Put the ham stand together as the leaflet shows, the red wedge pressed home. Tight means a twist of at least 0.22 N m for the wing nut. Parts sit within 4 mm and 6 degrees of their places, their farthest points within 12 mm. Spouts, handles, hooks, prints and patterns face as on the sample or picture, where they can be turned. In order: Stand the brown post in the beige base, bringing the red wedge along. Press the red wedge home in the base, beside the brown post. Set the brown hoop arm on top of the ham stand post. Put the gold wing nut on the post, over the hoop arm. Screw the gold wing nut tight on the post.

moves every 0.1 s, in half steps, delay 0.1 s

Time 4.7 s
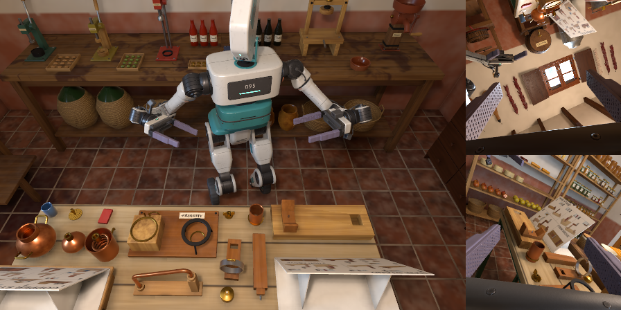C548 R455710461588507452457466416128e411749553 L569696457404507474525481405128e629739533

hold
R500496500 L500496500
R500484500e500484500 L500484500e500484500
R500468500e502466501 L500468500e500466500
R500456500e500456500 L500456500e500456500
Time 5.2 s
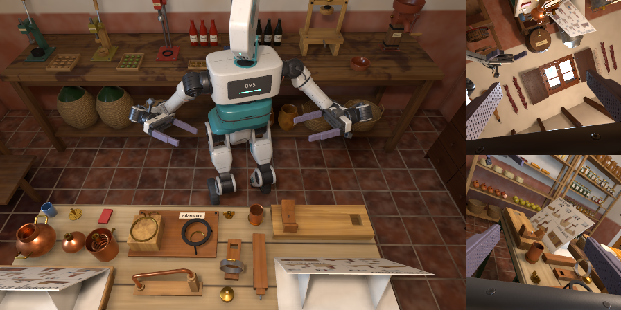C548 R455707461588507452457466416128e410748552 L569693457404507474525481405128e629738533

R500448500e495454496 L500450500e503454497
R500450500e495456496 L500452500e503456497
R500456500e498460499 L500456500e501458498
R500460500e500460500 L500458500e500460500
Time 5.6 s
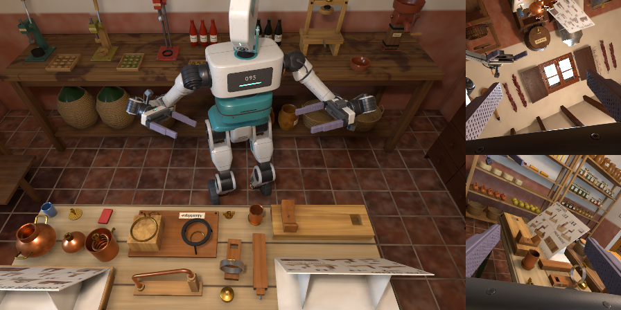C548 R455697461588507452457466416128e409738552 L569683457404507474525481405128e629727532

R500462500e502460501 L500462500e499462502
R500462500e502460501 L500462500e499462502
R500466500e503462503 L500466500e499462502
R500476500e509466505 L500474500e498468506
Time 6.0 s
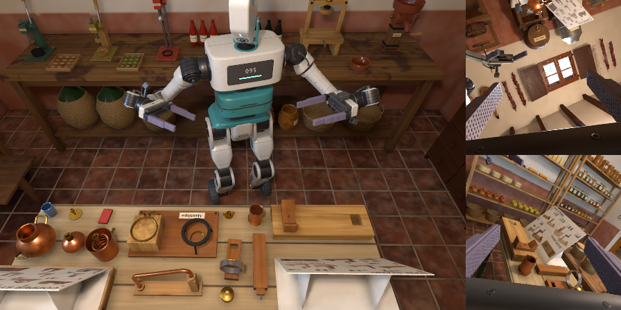C548 R455688461588507452457466416128e409729552 L569674457404507474525481405128e629718532

R500490500
R500498500
hold
hold
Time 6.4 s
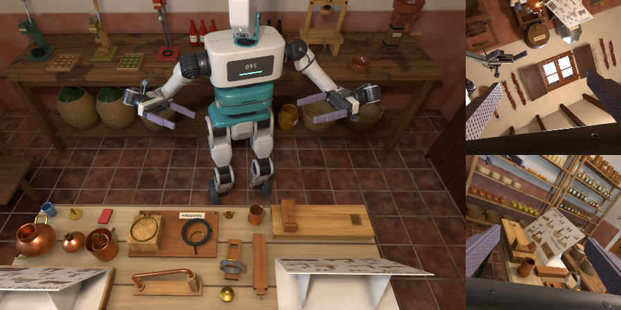C548 R455686461588507452457466416128e411724553 L569672457404507474525481405128e629714533

hold
hold
B503500494
B509500484
B516500472
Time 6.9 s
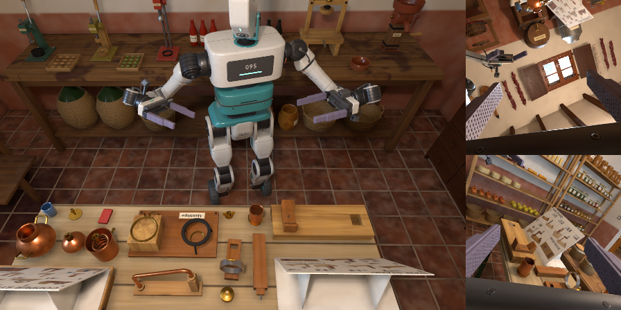C548 R454685461587507452457466417128e411725553 L568671457404507474524481405128e629714532

B522499461
R498500499 L497500497 B527499451
R497500500 B531498443
B535498436
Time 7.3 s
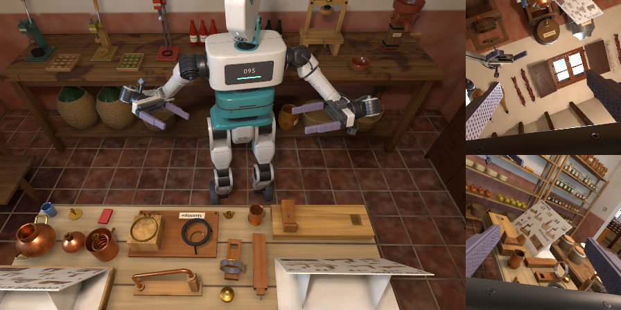C548 R445685459581507442447466422128e413724555 L558671442401507485513481403128e627714509

B538498431
B540497427
B541497425
B541497425
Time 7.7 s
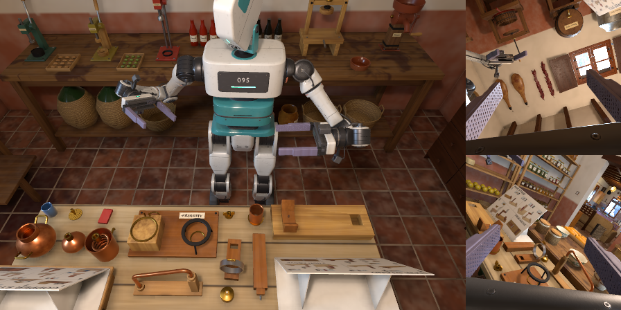C548 R429685459567507426432466435128e417724560 L535671418400507507492481402128e617714469

B540497426
L500500500500500500500 B538497429
B535498435
B532498442
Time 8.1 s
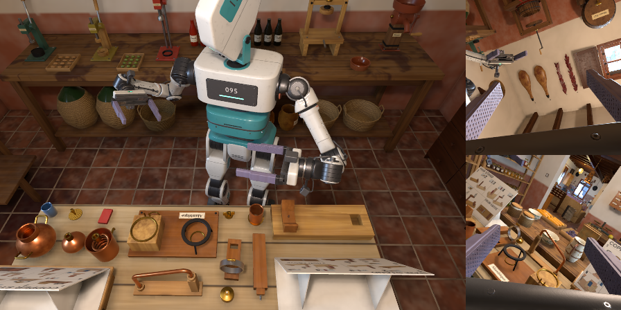C548 R411685463548507413419466452128e423724563 L505671398405507530470481407128e597714430

R502500501 B528499450
B522499459
B516499470
R502498501 L504498501 B510500481
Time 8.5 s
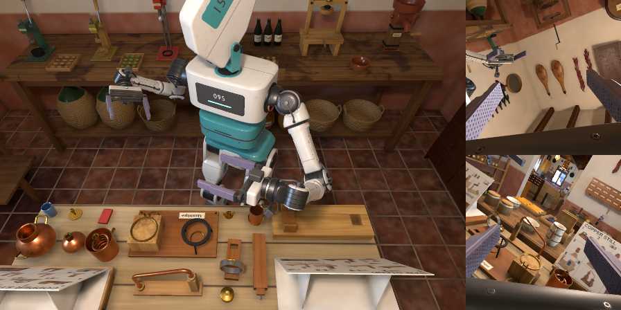C548 R400686467534507406412466466128e428725565 L482672388411507545455482413128e577714405

B504500491
R503498497 B501500494
B500500489
B501500480
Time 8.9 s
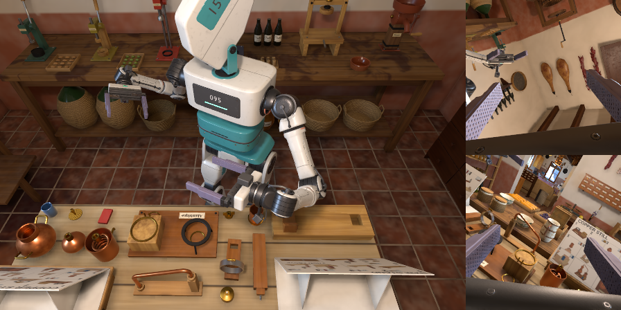C548 R397685469530507405411466469128e429724566 L477671387413507548452481415128e572714400

R499502502 B501500470
B501500461
R500500503 L499500502 B502500453
B502500447
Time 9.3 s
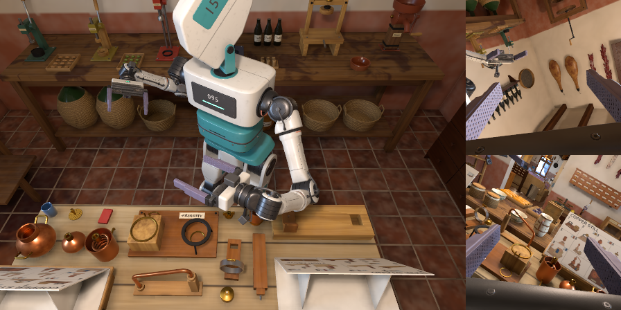C548 R395686478521507403409466477128e435725572 L467671390417507555444481419128e563714394

B502500440
L499500502 B502500434
B502500430
B502500426
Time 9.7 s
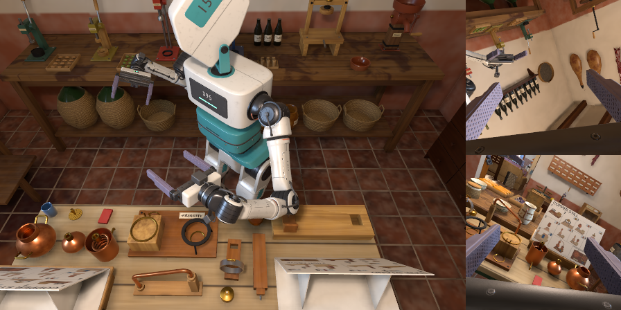C548 R393685498503507400406466495128e449725582 L447671398429507570430481431128e543714384

B502500423
B503500422
R499500502 B503500421
B502500421
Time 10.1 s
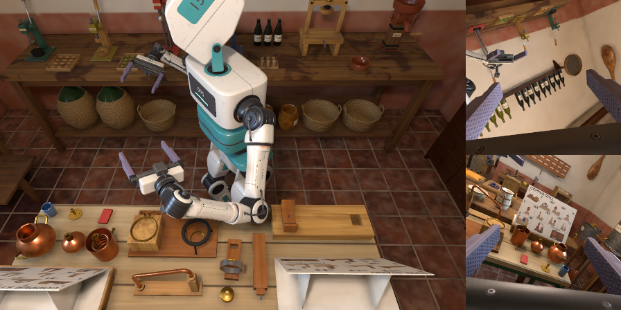C548 R396685523480507402407466517128e470725592 L424671413447507585416481449128e514714377

B502500423
B502499426
R501500498 B502499429
B502500433
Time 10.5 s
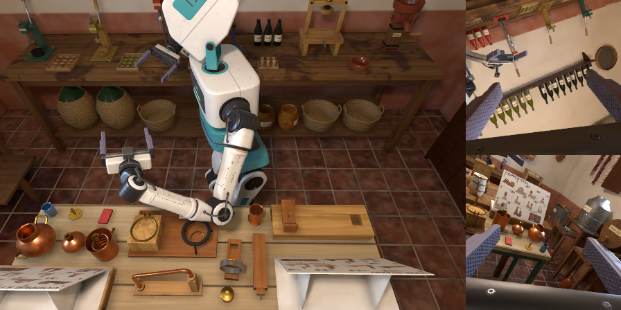C548 R404685548457507410414466539128e493724596 L406671434469507595406481471128e485714378

B502500439
B502500445
R498500499 B502500452
B501500460
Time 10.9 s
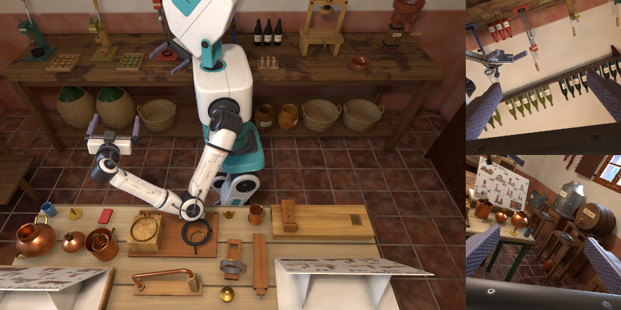C548 R415686566440507420423466554128e512725596 L395671453488507599402481489128e461714383

L500500497 B501500468
B501500477
R498500499 B500500486
L501500498 B500500494
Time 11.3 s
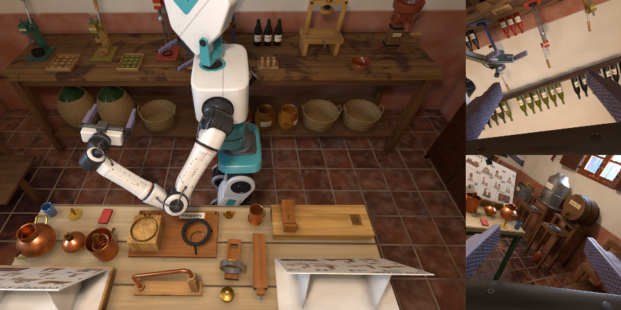C548 R422685574432507427429466562128e522725594 L390671464498507600402481499128e449714388

hold
R498500499
hold
L500500500
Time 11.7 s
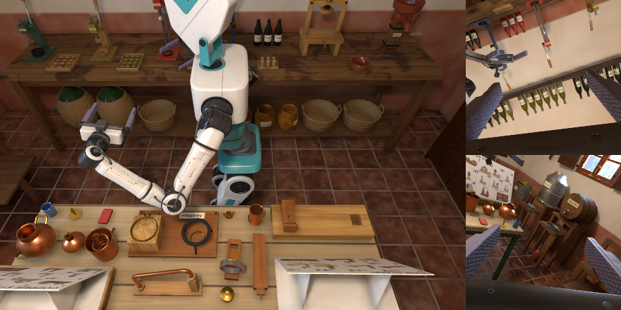C548 R423686574432507427430466563128e523725594 L390671465499507600402481500128e448714388

hold
hold
L495516488493500499460
L488534474486500498460
L480552459480498499460
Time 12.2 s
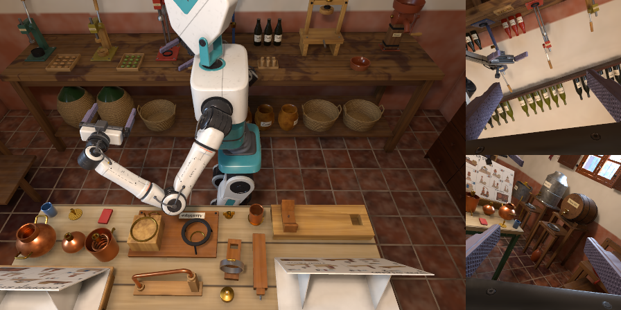C548 R423686574432507427430466563128e523725594 L390673464499509600402482501128e448714387

L475566450474496499500
L470574443469494500500
L466578437466490500460
L466580432466490500466
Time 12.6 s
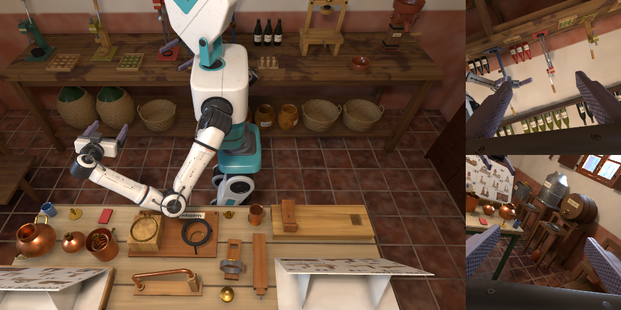C548 R423685574432507427430466563128e523725594 L384687453497527596402482501088e449709383

L466582429466490500500
L464580431466490500500
L466578429466492500500
L466578429464494499500
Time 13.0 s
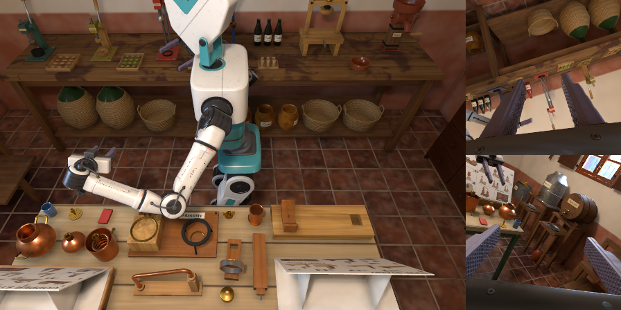C548 R423685574432507427430466563128e523725594 L377705438490551586402482499054e451704378

L467578427463496500500
L469578429464498499500
L470578430464498496500
L469582434464498496500
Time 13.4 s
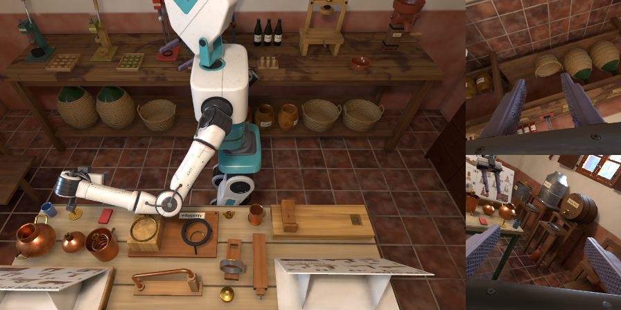C548 R423685574432507427430466563128e523725594 L369722422488572569401483501054e448699377

L472584437464500496500
L474588441465502492500
L476590448467502490500
L481594460466504487500
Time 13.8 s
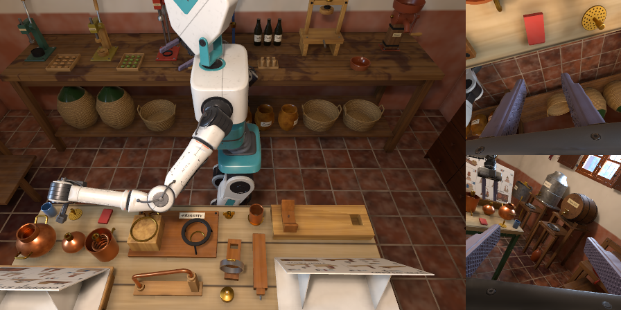C548 R423685574432507427430466563128e523725594 L363741408493588548401489505054e442697380

L486594470469506487500
L490586487478504492500
L497574500487500497500
L500560506
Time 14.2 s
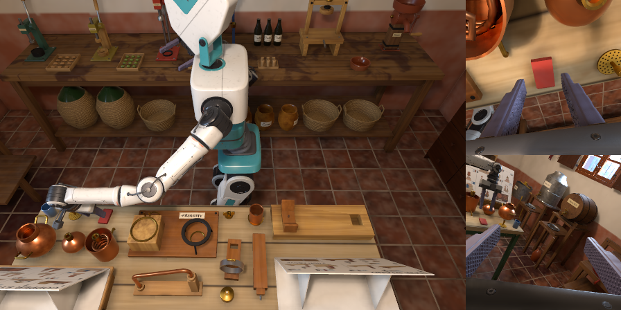C548 R423686574432507427430466563128e523725594 L360761401502596528401499510054e433697388

L501544508
L500524506
hold
hold
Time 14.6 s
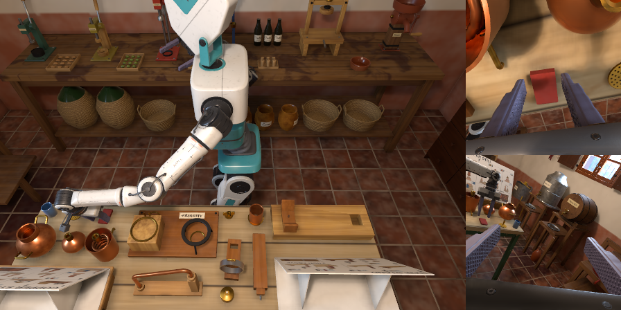C548 R423686574432507427430466563128e523725594 L360771402502597526400500510054e433700391

hold
L499512502
L499526504e496512515
L500528506498502499500e497514516
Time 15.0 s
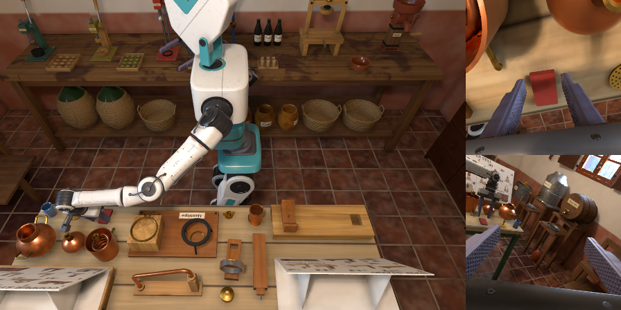C548 R423685574432507427430466563128e523725594 L360773402502597526400500509054e433700391

L502522504e498508509
hold
L500502500
hold
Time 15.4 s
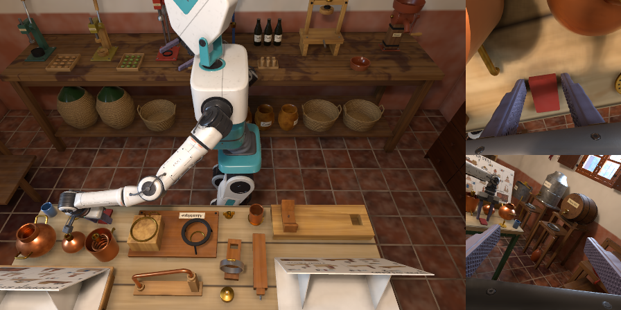C548 R423685574432507427430466563128e523725594 L360777403503597525401501510054e432702393

hold
L500500500500500500460
L500500500500500500460
L500500500500500500460
hold
L500500500500500500460
L500500500500500500490
